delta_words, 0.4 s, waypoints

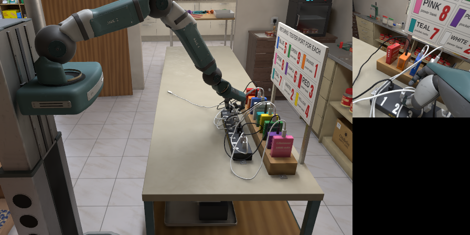R 252 562 1184, 1 93 37, 100 0 -3, 19, tips 15 23 124, 15 71 125, 6 44 77. Base. Camera 639, -1 45 89, 100 1 0

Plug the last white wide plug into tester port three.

R up 35 near 3 tipnear 1 close 1t500499500i500500500m500500498 B500500500
